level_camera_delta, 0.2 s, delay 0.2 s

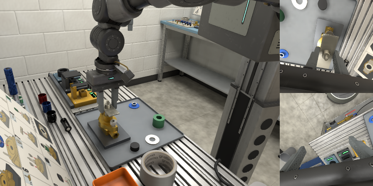R -48 196 1011, 0 100 0, 29 0 -96, 110. L -78 357 558, 0 100 0, -83 0 -55, 33. Base. Camera 1325, 3 48 88, 100 -6 0

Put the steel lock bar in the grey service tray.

R500500500 L503441502500500500467 B500500500
